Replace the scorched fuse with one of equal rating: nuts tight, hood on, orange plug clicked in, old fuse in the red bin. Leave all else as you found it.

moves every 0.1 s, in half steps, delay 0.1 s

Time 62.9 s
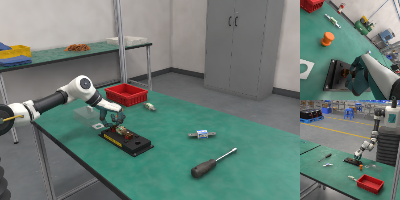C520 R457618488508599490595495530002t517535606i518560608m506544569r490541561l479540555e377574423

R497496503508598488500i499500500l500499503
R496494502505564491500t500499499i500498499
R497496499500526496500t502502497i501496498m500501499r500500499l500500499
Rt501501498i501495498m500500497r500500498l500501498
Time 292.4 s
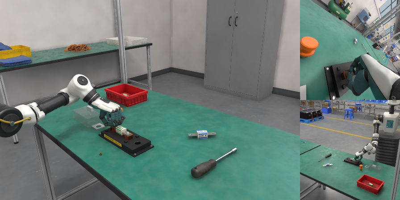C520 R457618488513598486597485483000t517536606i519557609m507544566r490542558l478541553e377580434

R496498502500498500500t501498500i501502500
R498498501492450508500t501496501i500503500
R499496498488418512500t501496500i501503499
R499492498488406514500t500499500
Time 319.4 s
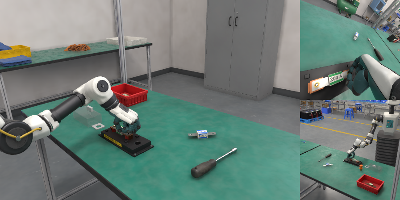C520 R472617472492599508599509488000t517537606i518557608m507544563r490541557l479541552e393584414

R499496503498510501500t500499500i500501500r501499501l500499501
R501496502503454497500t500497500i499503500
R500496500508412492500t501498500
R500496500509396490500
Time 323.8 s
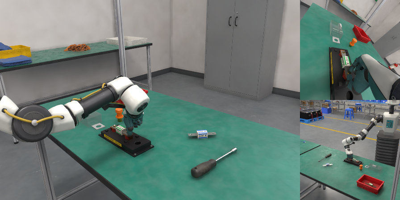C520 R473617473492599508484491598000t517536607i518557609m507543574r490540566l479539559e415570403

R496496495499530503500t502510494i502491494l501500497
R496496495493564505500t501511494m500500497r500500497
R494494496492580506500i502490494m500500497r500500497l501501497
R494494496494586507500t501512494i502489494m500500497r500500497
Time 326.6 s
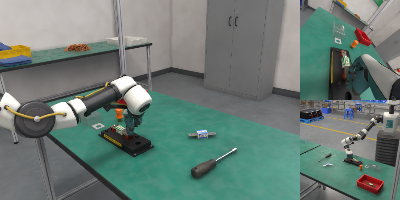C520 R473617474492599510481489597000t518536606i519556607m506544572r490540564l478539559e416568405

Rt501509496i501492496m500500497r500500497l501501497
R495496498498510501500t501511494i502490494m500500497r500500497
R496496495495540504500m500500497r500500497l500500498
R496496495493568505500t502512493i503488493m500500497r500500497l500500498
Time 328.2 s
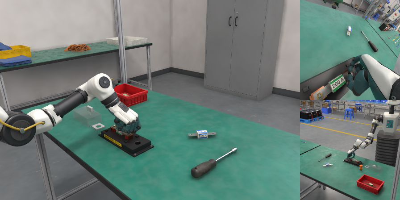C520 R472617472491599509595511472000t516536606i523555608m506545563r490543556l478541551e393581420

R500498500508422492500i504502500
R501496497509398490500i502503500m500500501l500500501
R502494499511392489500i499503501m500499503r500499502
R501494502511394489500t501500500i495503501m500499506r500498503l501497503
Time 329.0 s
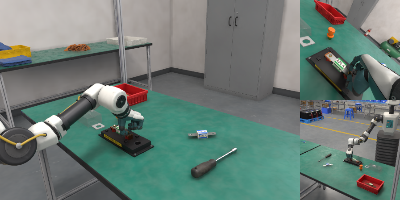C520 R472618473491599508548497587003t517534606i521560608m506544571r491540562l478539556e404582396

R499494503510418493500m500500502
R499492503508422494500t500499500i499494500
R499492503507434495500t500502498i500496497
R498494501503464497500t501508495i502492494m500500497r500500497l500500498
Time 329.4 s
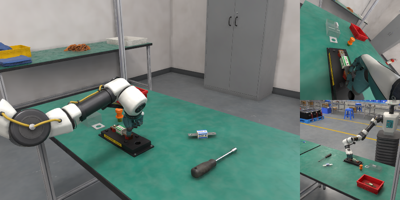C520 R473618473491599509490490599001t517535607i518557609m506544574r491540566l479539559e414572401

R497496497500504500500t501511494i502491493l501500497
R496496495497544503500t501509496i501493496m500500497
R493496494493570505500t501510495i501492495m500500497r500500497l501501497
R493496494492582508500t501511494i502491495m500500497
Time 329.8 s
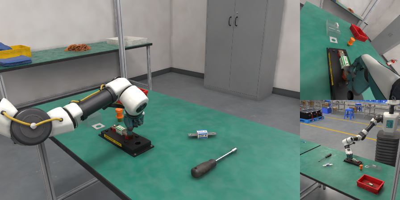C520 R473617473491599509502491600000t517536606i519556608m506544571r491540563l479539557e415572401

R494496496494586507500i502490494m500500497r500500497l500500498
R493496499494588507500i502489493m500500497r499500497l500500498
R493496499492594508500m500500497l500500498
R494496501493598509500m500500497r500501497l500501498
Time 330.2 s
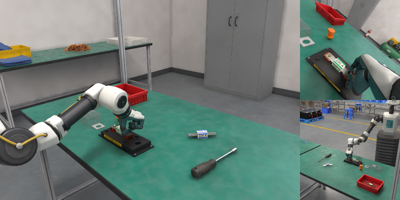C520 R473617472491599509562498579000t517537606i518557608m506544567r490540559l479540554e405582395

R492496501491606508500
R492496501491610508500m500501498l500501498
R493496503491610508500m500501498r499501499
R493496503491604508500t502508495i502492495
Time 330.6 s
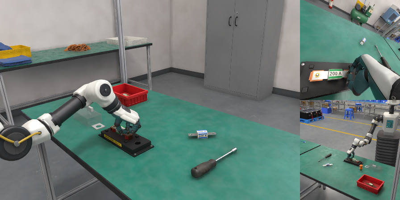C520 R472618472491599509599508511000t517537606i519557607m506545564r490541557l478541551e395586408

R495496504495568504500t501503498i501497498m500500501r500501500l500500501
R498496505500520500500t500499500i500501500m500499501r501499501
R500496504505464496500t500497500i499503500m500499501
R501496502507420491500
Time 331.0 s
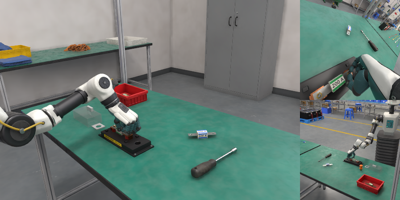C520 R472618472491599510597512477000t517536606i519558607m506544564r491541557l478541552e393581420

R501494497511398489500t500499500
R501494497511390489500
R500494500512394488500m500500505r500499502l501498503
R499494503512398488500t501499501i500501501m500500506r499501505l500499503
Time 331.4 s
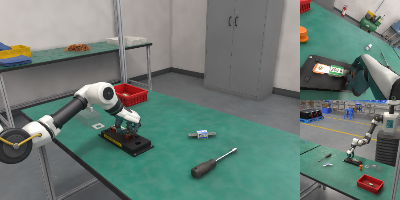C520 R472618472490599509586504551002t517534606i518560607m506544564r491540558l478541552e397586404

R500492504511402489500m500499507r499500505
R500492504511408491500m500500502r500499503l500500502
R499492503510412493500t500505500i500495500m500500504r500500504l501499505
R498494501509418492500
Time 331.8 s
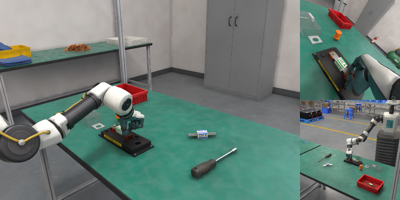C520 R473618473491599509532494595003t518533607i518560608m506543571r490540563l478540556e407580396

R499494503509422492500t500502500i501494500
R498494501507436495500t501502497i501496497
R496494502504468498500t501507495i502492494m500500497r500500497l500500498
R496494500502490499500t501512493i502489492
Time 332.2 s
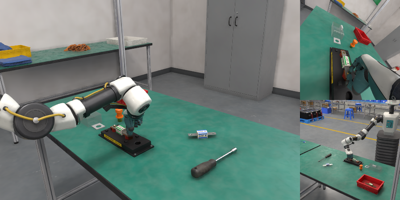C520 R473618474491599510481489598000t518536606i519556608m506543574r490540566l479539560e416569404

Ri502491494m500500497r500500497l501500497
Ri502489494m500500497r500500497l501501497
R495496498498516501500m500500497
R494498496494546502500t501512493m500500497r500500497l500500498
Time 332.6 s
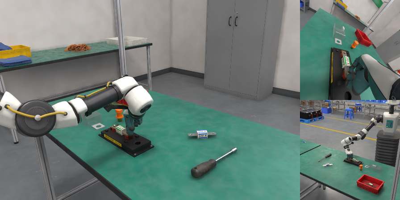C520 R473617474491599510481488597000t518536606i519556608m507543569r490540561l479540556e417567405

R496498495492570506500m500500497r500500497l500500498
R494496496492582508500
R494498496494586507500m500500497r500501498l500501498
R493498499494590507500
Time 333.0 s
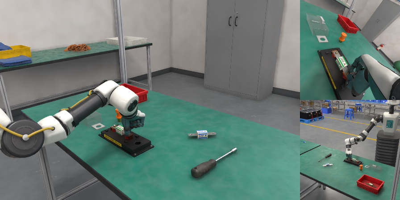C520 R473617473491599509532494595000t517537606i518557608m507543566r490540558l479540553e410577396

R493498499493592509500
R493496499493596509500m500501499r499501499l500501499
R492496501491602508500
R492496501491608508500
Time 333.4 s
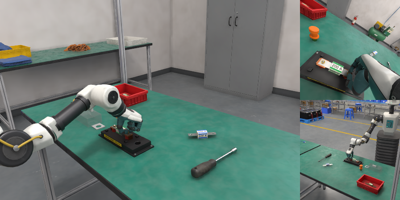C520 R473618472490599510586503552000t517537606i519556608m507544564r490542557l478541552e400585399

R493496503491608508500m500501499r500501499l500500499
R493496503491608508500t502510494i502490494
R495496504493574505500t501504498i501496498
R497496503499526503500t500499500i500501500m500499501r500499501l500500501
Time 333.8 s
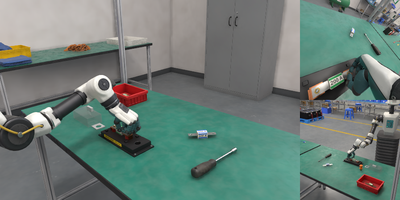C520 R472618472491599510597511478000t517536606i519556608m507545563r490542556l478541551e393583417

R500496504506470498500t500497500i499503500
R501496502509422492500
R501494497510398487500t500498500i500502500
R501490497512392486500
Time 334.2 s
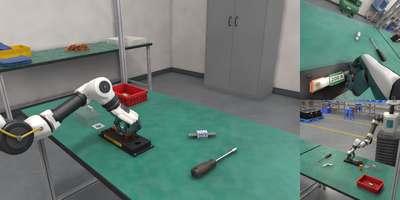C520 R472618472490599510599509510003t517534606i518559608m507544564r490541557l478541552e394584413

R500490500512394488500i500501500m500500502r500500502l501500501
R499492503512398488500m500500506l501498503
R500494504511402489500m500499507r500499506l500499502
R499496503511410491500m500500506l501498503
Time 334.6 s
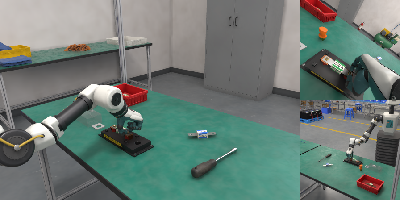C520 R472618472490599509563499578003t517534606i518560608m507544568r490541559l478540554e402584397

R499494503511414491500t500505500i500495500m500500505r500499506l501499505
R498494501509418492500
R499494503508422492500t501502500i501495500l500500503
R499496503508434494500t501501498i501497498
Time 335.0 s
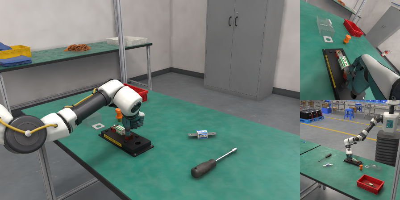C520 R473618473491599509504491600000t517536607i518558609m507543573r490540566l479539559e412575398

R496496502506464498500t501506496i502493495m500500498r500500498l500501498
R495496498500500500500t501510494i502491494m500500497r500500497l501500497
R496496495494538502500t501511494m500500497r500500497l501500497
R495496493493568505500i501490494m500500497r500500497l501500498
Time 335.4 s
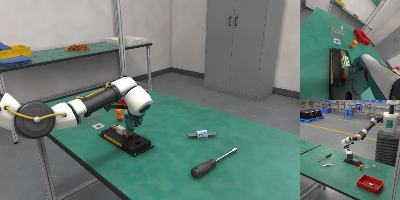C520 R473618474490599510487489599000t518536606i519556607m507544571r490540564l479539557e416568404

R493496494492582508500m500500497r500500497l500500498
R494498496492586508500m500500497r500500497l500500498
R493498499492590508500m500500497r500500497l500500498
R493498499492592508500
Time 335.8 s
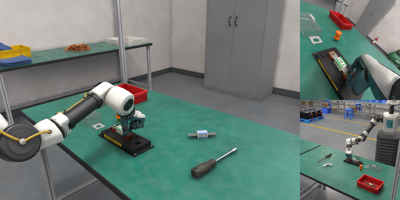C520 R473618473490599510545496589000t518537606i518557607m507544568r490540560l479539554e408579395

R493496499493596509500m500500497r500501497l500501498
R493496499491602510500
R492496501489608509500
R492496501489610509500m500501498r500501499l500501499
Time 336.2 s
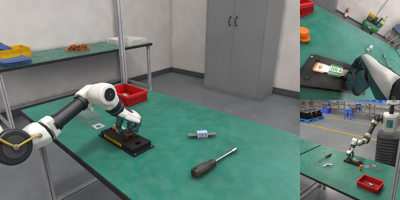C520 R473618472489599510593506537000t518536606i519556607m507544564r490541557l479540552e398586402

R493496503489610509500i502491495
R495496504493576505500t501504498i501496498m500501500
R497496503498530501500t500499500i500501500m500499501r500499500l500499501
R499496503505476496500t500497500i499503500
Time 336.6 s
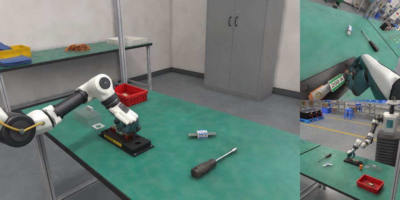C520 R472618472490599510596513473000t517536606i519557607m507545563r490541557l478541551e394581419

R501494502509426492500
R501492497511400489500t500499500m500500501r500500501
R501490497512394486500m500500504r500500502l501500502
R500492500513396486500i500501500m500500506r500501505l501499504
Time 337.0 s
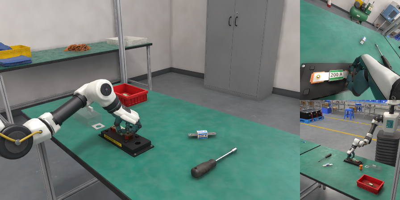C520 R472618472489599510596508528002t517534606i518559607m507544565r490540558l478540552e395585409

R499492503512400488500t500499501m499500506r500500504l500499502
R499494503511406491500i500501501m499500506r500499503l500500502
R499494503511412491500m500500502r500499503l500500502
R499494503513416490500t500504500i500497501m500500503r499500504l501500504
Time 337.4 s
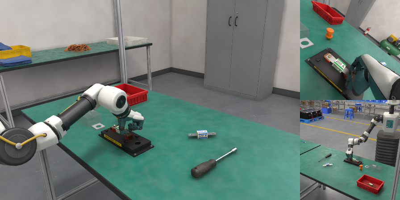C520 R472618473489599509552497586003t517533607i518561608m506543572r491540562l478539556e404583396

R499494503511420491500t500505500i500495500
R501494502509422492500i500494500l500500502
R499494503509426492500t500500499i500498499
R496494502507452495500t501504496i501494496m500500498r500500498l500500499
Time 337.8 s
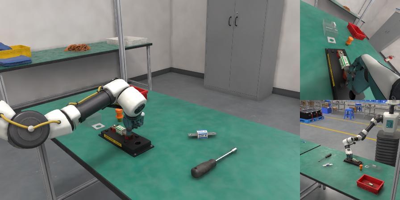C520 R473618473490599510494489599000t517536607i518558609m506543574r490540566l479539559e414573400

Rt501509494i502490493m500500497r500500497l501500497
Rt501508496i501493496m500500497
Rt501509495m500500497r500500497l501501497
R495496498499504498500i502492495m500500497r500500497
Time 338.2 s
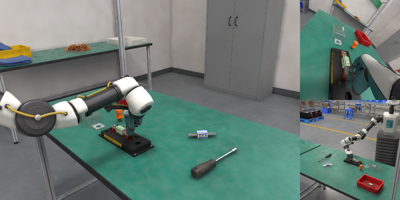C520 R473617473490599511480487597000t517536606i519556608m506543571r490540563l479539557e417567405

R497498497496528502500t501511494i502489494m500500497l500500498
R496498495493558505500m500500497r500500497l500500498
R496498495492574508500t501512494m500500497l500500498
R494498496493580509500
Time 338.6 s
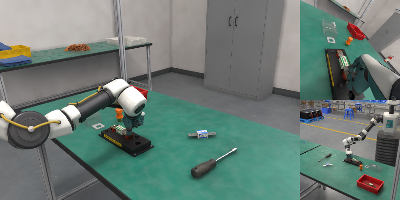C520 R473617473490599511509490599000t517537606i518557608m506543567r490540560l479540554e414573399

R495498498492582508500t502512493i502488493m500500497r500501498l500501498
R493498499491586508500
R491498499491594510500
R494498501491596510500m500501499r500501499l500501499
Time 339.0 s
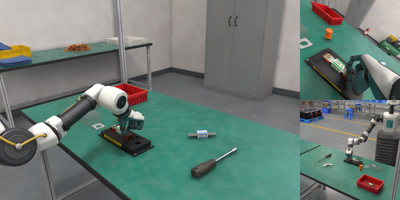C520 R473618472489599511565499576000t516537606i527555608m506543564r490541558l478541552e405582395

R494498501489602509500
R494498501489608509500t505512492m500502499r500501499
R494496501489612509500
R494496502489602509500t504509495i494493495
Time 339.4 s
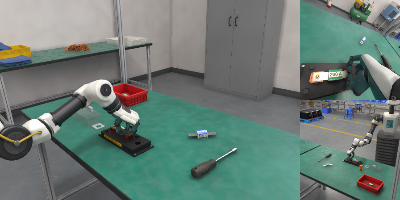C520 R472618472489599511599510508000t515536606i527554607m506545563r490542557l478542551e395585408

R494496502493558505500t501503499i496497499m500499500
R498496501500510500500t500499500i502501500
R498496496507454495500t499496501i505501500
R499496498509412490500i504502500
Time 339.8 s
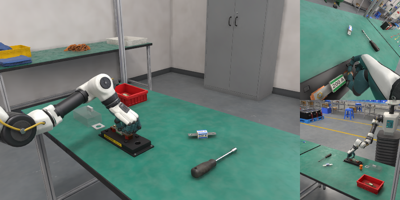C520 R472618473489599512597513480000t516536606i525555607m506544563r490542556l478542551e394581419

R502494499512396486500t499497500
R503492501513394486500t501500499i498503500m500499505r500498503l500499501
R501492502514398487500t502501499i495503500m500499506r500499506l501498505
R499492503512402488500i493503501m500501507l500499504
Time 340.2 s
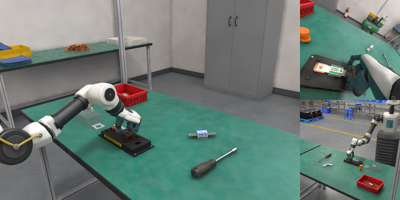C520 R472618472489599510584504554003t515533606i526559608m506543565r490540558l478541552e398586403

R499492503512408488500i494501500m500500506r500500503l501498504
R499494503513414490500t501500500m500500505r500500502l501498503
R501494502511418491500t501505500i499495500m500500504r500500504l501499504
R501494502509422492500
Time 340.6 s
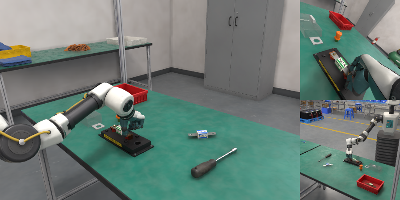C520 R472618473489599511531493595003t517534606i519560608m506543573r490540563l479538557e408580395

R498494501509426492500t500499500i500495500
R496496502508436492500t500500499i500498499
R496496502505466496500t500503498i500496497m500500498r500500498l500501499
R497496497500502500500m500500497r500500497l500501498
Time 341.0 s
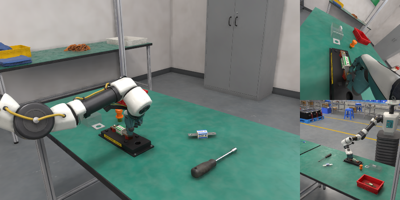C520 R473618474489599511482487598000t517535606i519556608m506544574r490540566l479539559e416569404

R496498495495542504500m500500497
R496498495492568508500t501504498i501496498m500500497r500500498l500500498
R496498495492578508500t501505497r500501498l500500498
R494498496492582508500i501494498m500500498r500501498
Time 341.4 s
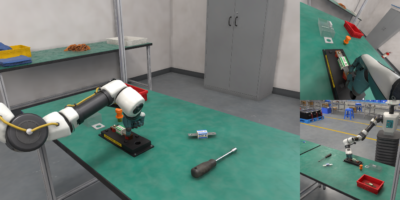C520 R473618473489599511516491598000t517536606i519557608m507544570r490541563l479540557e413574398

R495498498491584508500t501506497i501494497m500500498r500501498l500501498
R495498498491588510500i501493497m500500498
R495498498491594510500t501507496i501493496m500500498r500500498
R493498499489600511500
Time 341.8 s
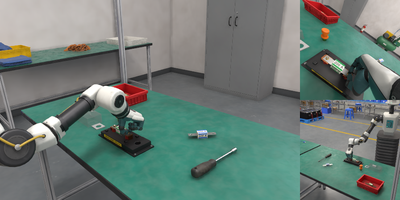C520 R473618472489599512572500569000t517536606i519557608m507544568r490542560l478541555e403583396

R493498499488606512500t502509496i502492496m500500498l500500499
R494496501488610512500
R492496501487608510500t502510495m500500498r500501499l500500498
R493496503490582507500t501505497i500496498m500501500r500500499l500500499
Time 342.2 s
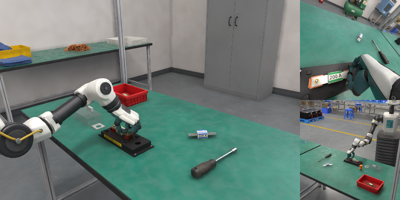C520 R472618472488599512599512498000t517535607i520556607m507544566r490541559l478541554e395585411

R495496504497536503500t500500499i499500500m500500501r500500501l500500501
R499496503504480498500t500497500i499502500
R500496500509430492500r500500501
R499494498512402486500t500498500
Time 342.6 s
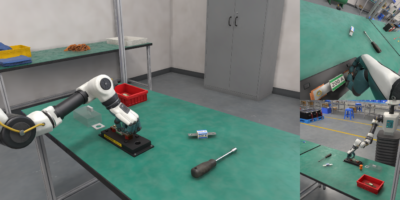C520 R472618472488599512598513488002t517534606i519558607m507544567r490542560l478541554e394582418

R502492499513394486500i499502500m500500502r500499501l500500501
R501492502513394486500m500499505r500498503l501499503
R501492502512400488500m500500502r500498503
R499494503512406488500m500500502r500499503l501499503
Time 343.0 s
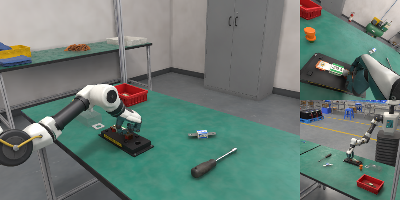C520 R472618472489599511579502562003t517533606i518560608m507543570r490540562l478540556e399585400

R499494503512412488500t501500500m500500502l500500502
R499494503513416490500t500502500i500498500m499500505r500501503l500500502
R501494502511420491500t500505500i500495500
R501496502509424492500m500500502
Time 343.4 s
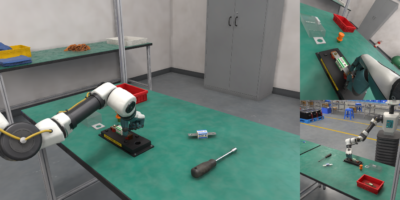C520 R473618473489599512524491597002t517534606i518559608m506543573r491540565l479539559e409579395

R498494501509428492500t501499500i501495500
R496494502508450494500t501501498i501497498
R496496500503478497500t501502498i501497497m500500498r499500498l500500498
Rt500505498i501497498m500500497r500500497
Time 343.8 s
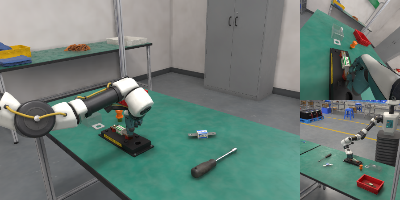C520 R473618474489599513481485597000t518535606i519556608m506543574r490540566l479539559e417568404

Ri501496498m500500497r500500497l500500497
Rt500505498i501495498m500500497r500500497
R495498498497522503500i501494497m500500497l500501498
R495498498494552507500t500505497i501493496r500501498
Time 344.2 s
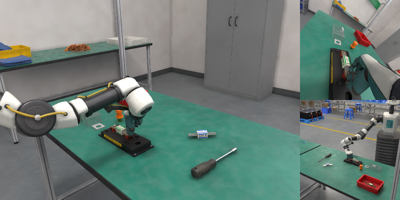C520 R473618473489599512482486597000t518536606i519557608m507543570r490540562l478540556e417567405

R494498496492568508500t501507497i501493496m500501498r500501498l501501498
R494498496491576508500i502492496m500501498
R495498498491582510500t503508496r500501498
R495498498491588510500i502491495m500500498l500500499
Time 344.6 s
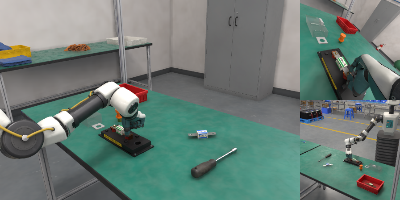C520 R473618473489599512533493594000t516536606i520557608m507544567r490541560l479541554e411577395

R493498499489592511500
R493498499489594509500t503509495i500490494m500500498r499501499l500500499
R493498499489600509500
R493498499488606512500t503511495i500489494r500501498l500500499
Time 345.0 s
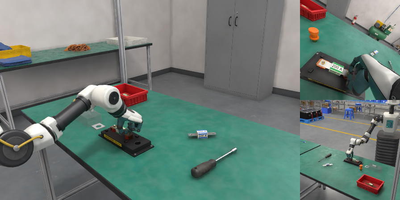C520 R473618472488599512585504552000t516536606i520556608m507544565r490542559l479541553e400585399

R494496501488610512500
R494496501488606512500t503510495i502490495m500500499l500501499
R494496501492572508500t501505498i501496498r499500500l500501500
R496496502498526501500t500500499i500501500m500500501r500500501l500500501
